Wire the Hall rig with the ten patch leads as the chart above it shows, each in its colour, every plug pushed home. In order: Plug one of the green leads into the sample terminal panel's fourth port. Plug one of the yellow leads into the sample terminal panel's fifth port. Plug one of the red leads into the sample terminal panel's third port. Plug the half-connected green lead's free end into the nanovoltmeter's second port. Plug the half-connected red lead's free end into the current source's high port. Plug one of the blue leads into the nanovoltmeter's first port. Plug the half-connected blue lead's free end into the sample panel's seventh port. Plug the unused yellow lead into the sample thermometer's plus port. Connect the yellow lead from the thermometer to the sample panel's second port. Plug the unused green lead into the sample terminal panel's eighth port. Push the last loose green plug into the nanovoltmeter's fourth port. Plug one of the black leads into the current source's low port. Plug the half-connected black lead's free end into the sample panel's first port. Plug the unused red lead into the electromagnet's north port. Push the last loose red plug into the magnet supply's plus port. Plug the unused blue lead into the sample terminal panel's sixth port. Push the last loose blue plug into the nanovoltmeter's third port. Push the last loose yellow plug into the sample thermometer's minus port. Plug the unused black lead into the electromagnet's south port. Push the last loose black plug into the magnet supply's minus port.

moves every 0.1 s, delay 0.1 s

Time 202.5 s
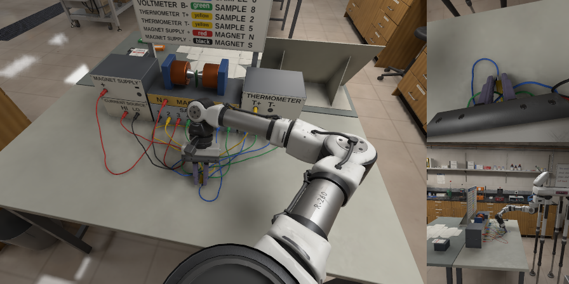C548 R487646338496587450400500507018e563585316 E512549

R501500507
R501500509
R500500508e495497505
R500501508e495497505
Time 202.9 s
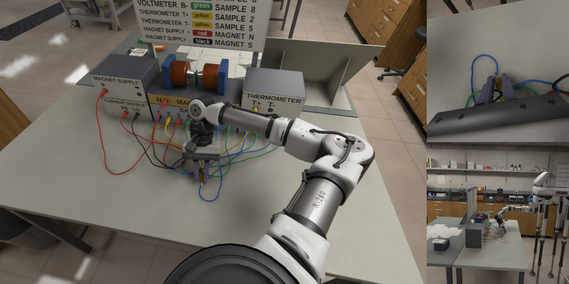C548 R488647341496587450400500507018e562585317 E512549

R500502506
R501502504
R501502502
hold
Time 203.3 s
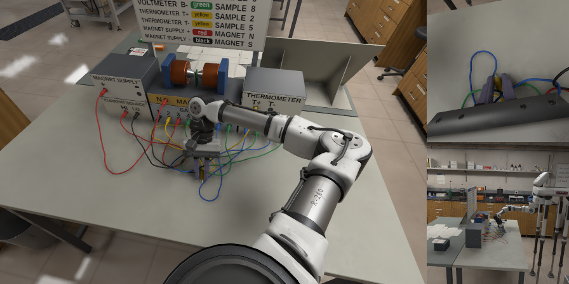C548 R488647343496587450400500507018e561584318 E512549

R500501501
R500501501500501500482
hold
R500501500500500500500
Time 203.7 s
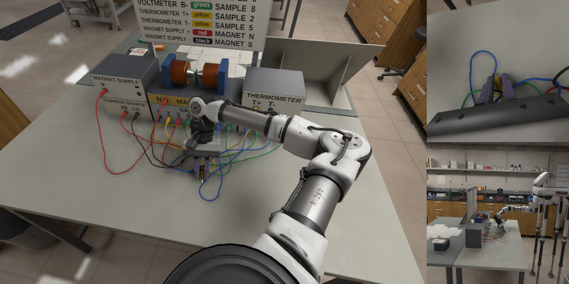C548 R488647343496586450400500508018e561584318 E512549

hold
hold
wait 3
R495498495500503500500
R491495490500507500500
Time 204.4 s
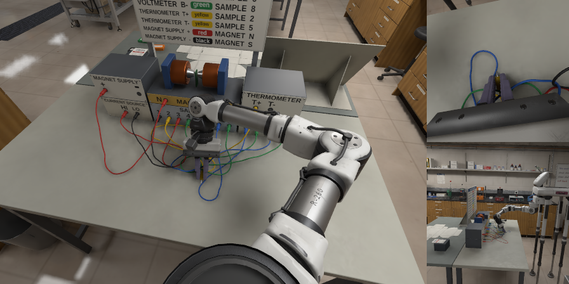C548 R488647343496586450400500508012e561584318 E512549

R489495488500511500500
R490497488500513500500
R489499488500514501500e508501492
R490499488500514501500e509499491
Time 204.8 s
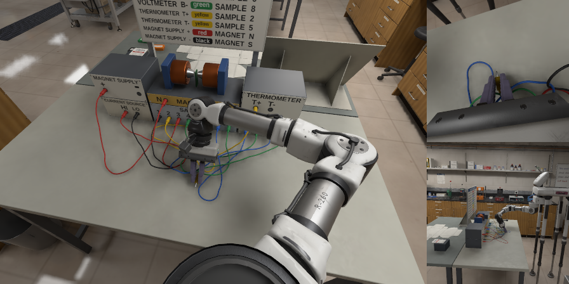C548 R483645338489587451403500523012e563585316 E512549

R490499489500514500500
R490500489500514500500
R489500489500514500500
R490500489500514501500
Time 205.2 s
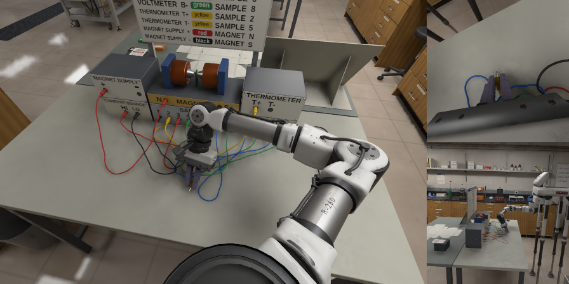C548 R479645334479587455409500542012e567585313 E512549

R490500490500514501500
R491501490500513500500e507500492
R491502491500509500500e505498495
R492503491500505500500
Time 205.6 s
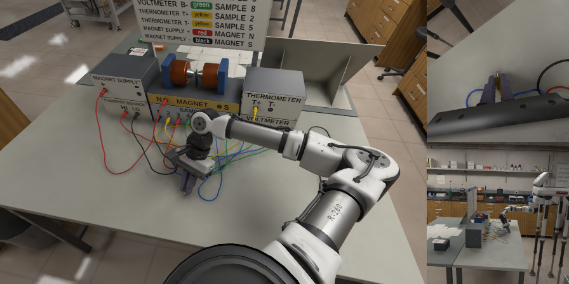C548 R475645330471587459418500558012e570586309 E512549

R493504492
R494505493
R496504495
hold
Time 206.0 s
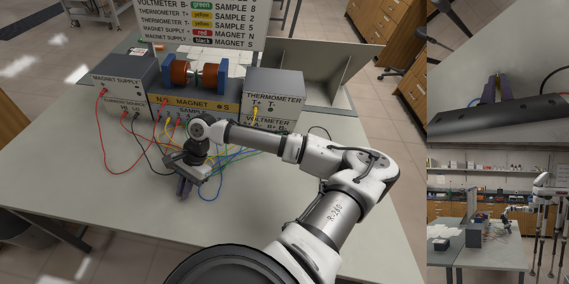C548 R473646327470587460420500560012e570587309 E512549

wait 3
R500502499500500500510
R500502499500500500506
hold
hold
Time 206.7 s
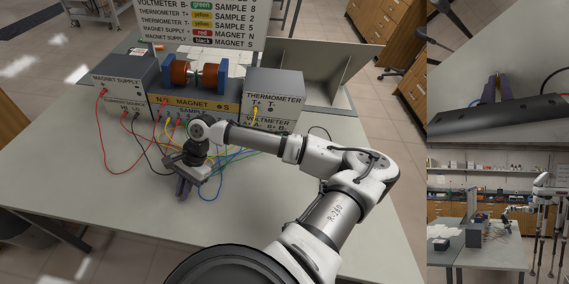C548 R473647327469587460420500560017e570587308 E512549

R500500500
hold
R501500502
R504500505
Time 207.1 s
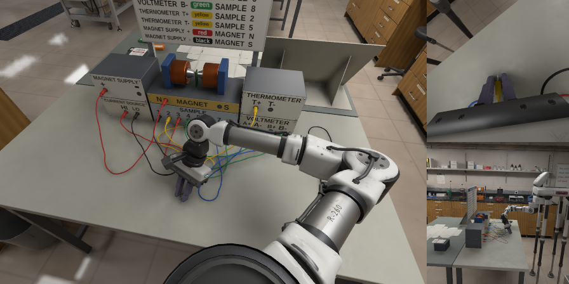C548 R473647327470587460420500560018e570587308 E512549

R506501507
R506502508
R504502506
hold
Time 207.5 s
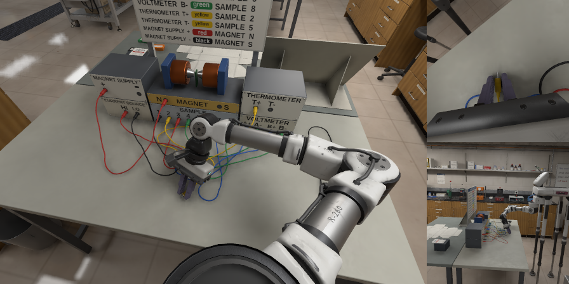C548 R474647329469586460420500560018e570588308 E512549

hold
R501501501500500499482
hold
hold
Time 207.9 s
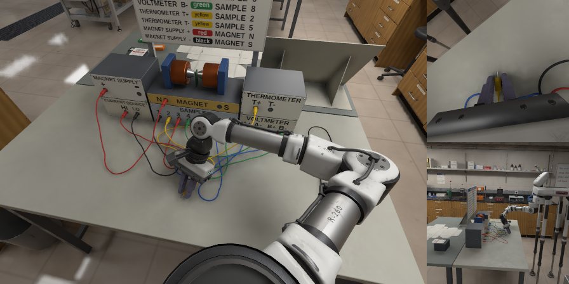C548 R475647329470586460420500560018e570588308 E512549

hold
hold
hold
hold
hold
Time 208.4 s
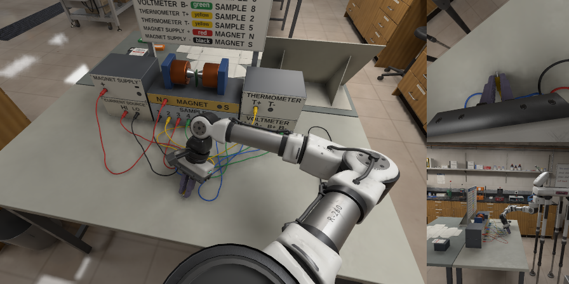C548 R475647330470587460420500560012e570588308 E512549

hold
hold
R500502500500500500510
hold
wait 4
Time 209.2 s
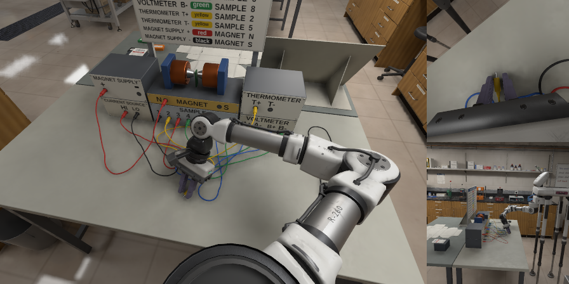C548 R475647330470586460420500560021e570588308 E512549

hold
hold
hold
R499502501500500500521
hold
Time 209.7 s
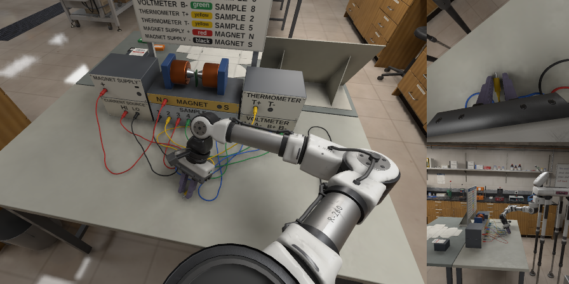C548 R475647330470586460420500560021e570588308 E512549

hold
hold
hold
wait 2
R498502501
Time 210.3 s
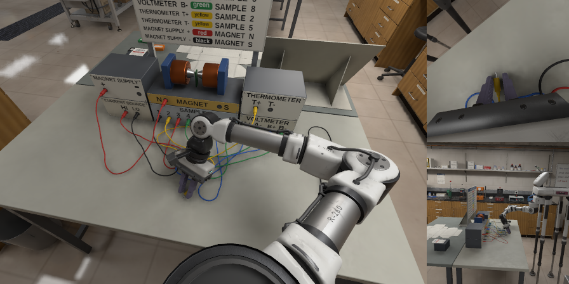C548 R475647330470586459420501560027e570588308 E512549

hold
hold
hold
hold
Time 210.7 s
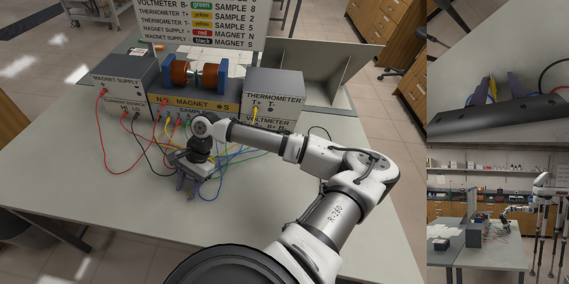C548 R475647330470587460420500560041e570588308 E512549

R500491500
R503480502500499500481e503488499
R511475504500497500500e503485498
R518478507500495500500e504487496
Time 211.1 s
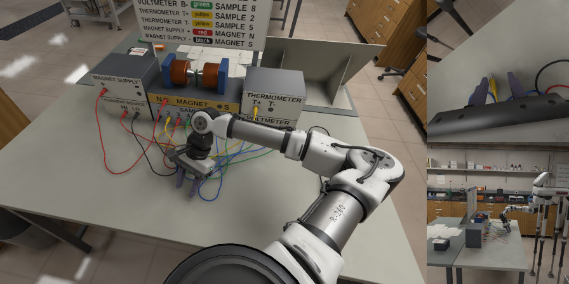C548 R476642330471587460419500559042e571586308 E512549

R518484507500496500500e504491495
R513489505500497500500
R507494502500498500500
hold
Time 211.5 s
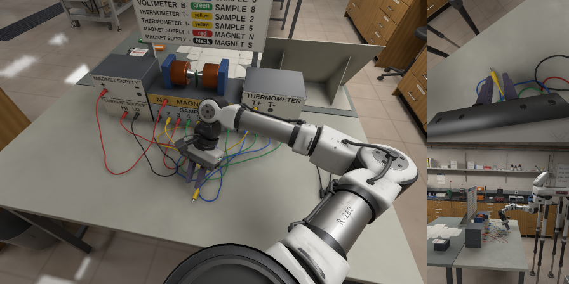C548 R482637332473587458416500555022e573582306 E512549

hold
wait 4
R502504499500495500500
R503509498500491500500
R503512496500487500500
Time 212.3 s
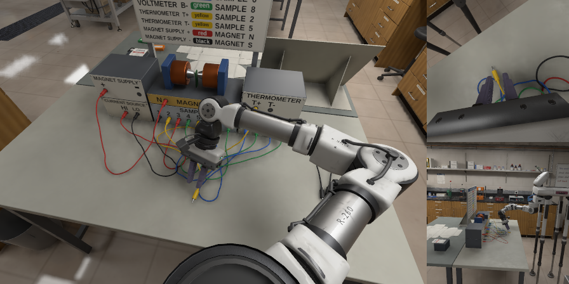C548 R483637332475587457414500551022e573582306 E512549

R503514496500486500500
R502516495500489500500e496505505
R501517495e498505502
R500514496500498500500
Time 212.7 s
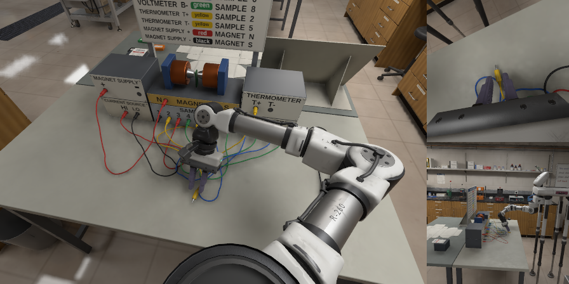C548 R484643330482587453407500537022e570584309 E512549

R500511498
hold
hold
hold
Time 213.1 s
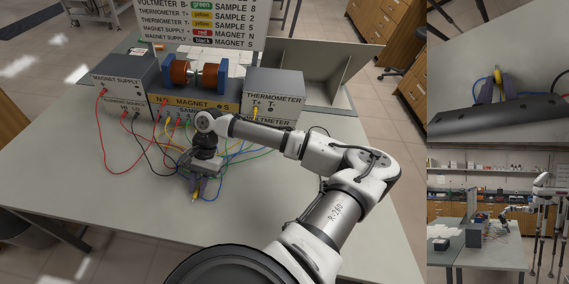C548 R484646330482586453407500536022e570586309 E512549

R500500500500500500478
R500501500
hold
hold
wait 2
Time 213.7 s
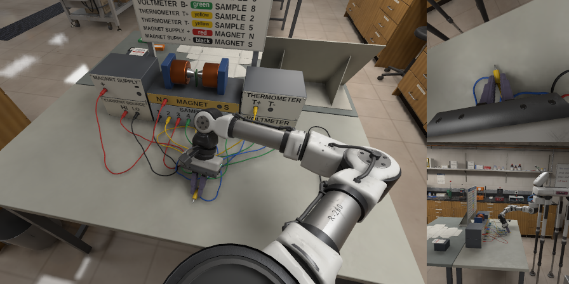C548 R484647330482586453407500536012e570586309 E512549

hold
hold
R500491503500510500500
R500481505499520500500
R502473509499528501500e517489479
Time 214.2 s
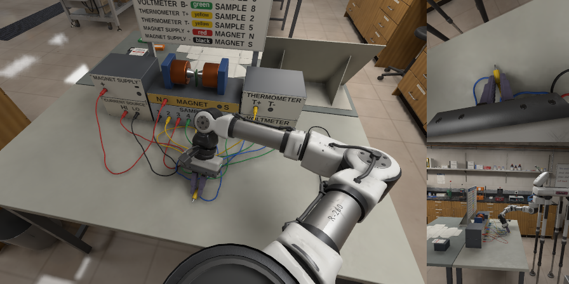C548 R484646330480586454408500540012e571586308 E512549

R504472512499532501500e519487475
R508473517499535501500e520488471
R512475520499535502500e520490468
R516477522499535502500
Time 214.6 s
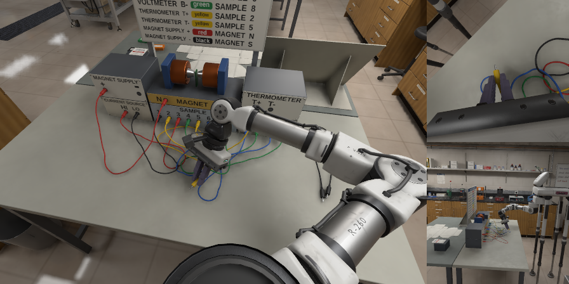C548 R486635335462586465433500574012e578582298 E512549

R518478524499535502500e516488469
R518478524500535502500e514486469
R519478525500535502500e511485472
R519478524500535502500e510485472
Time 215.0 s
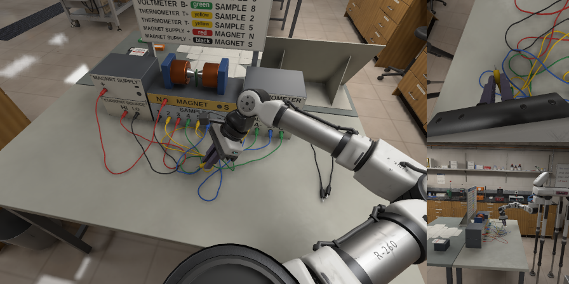C548 R492625344448584487476500597012e585577286 E512549

R520479525500535502500e508482474
R521481524501535502500e506478474
R521481523501535501500e505474475
R521483521501535501500e502471478
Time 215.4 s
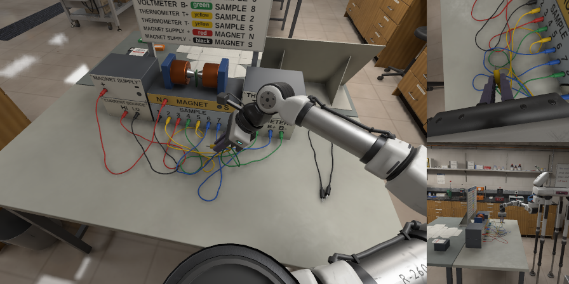C548 R500617354445583513525500597012e588570275 E512549

R522485519501535501500e499467480
R523488518502535502500e496464481
R525489518502535501500e493461485
R531490518502535501500e495473487
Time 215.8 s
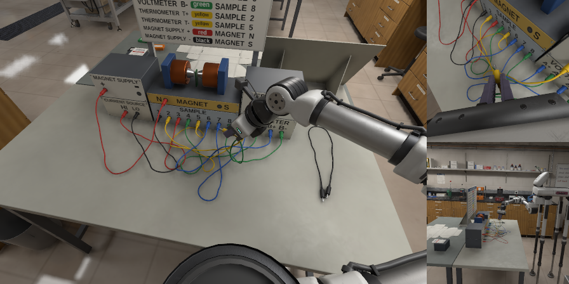C548 R509611362457582539567500574012e588556267 E512549

R537492518502535501500e497485490
R541497515502535501500e501499492
R540503511502535500500e502503496
R539507508502535500500
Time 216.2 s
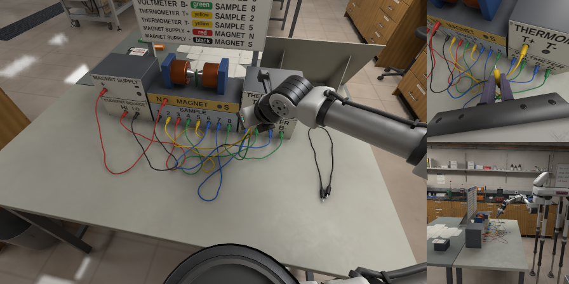C548 R523608369479580556594500534012e587549263 E512549

R537510508502534500500
R532511511502528500500
R524512515501520500500
R516511517500511500500e498504517
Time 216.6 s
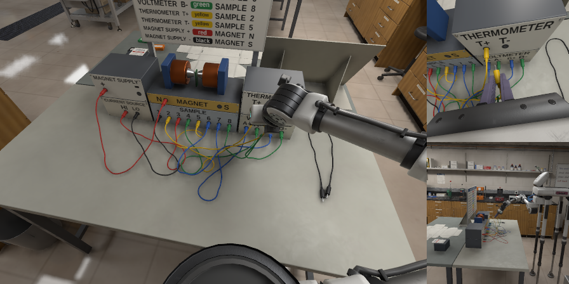C548 R538612373506579562600500490012e587551265 E512549

R508509515
R503505509
hold
hold
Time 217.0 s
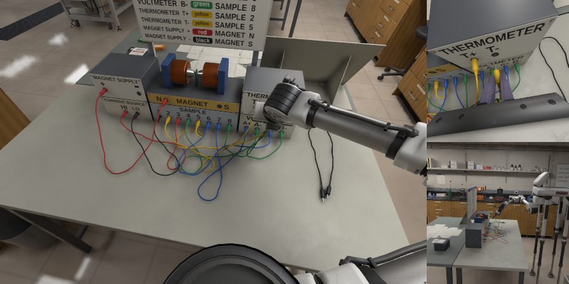C548 R542615378512579561598500480012e586552270 E512549

hold
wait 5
R503500505
R506499509
R506499511
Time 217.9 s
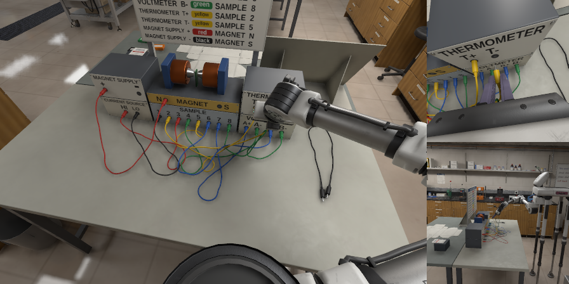C548 R543615380512579561598500480012e586553271 E512549

R503499510
R502500509
R502500509
R502500509
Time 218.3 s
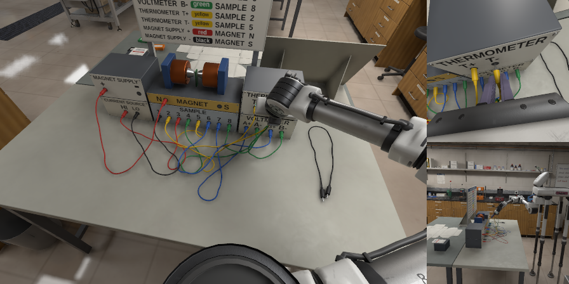C548 R544615384512579561598500481012e586553273 E512549

R502500510e497497508
R502501512
R503501514
R503501513
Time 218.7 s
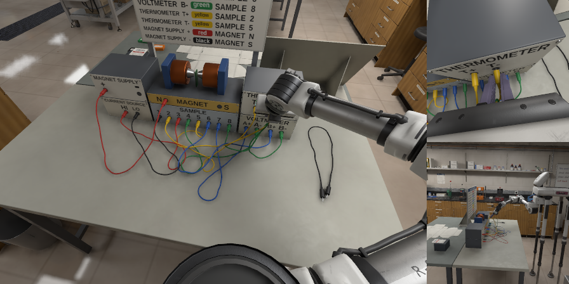C548 R545615387512579560598500480012e585553276 E512549

R502501509
R501500504
R500500500
R500500499
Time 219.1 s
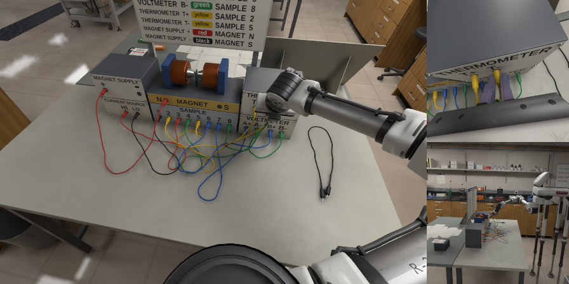C548 R545615387512579560598500481012e585553277 E512549

R500500499501500500510
hold
hold
hold
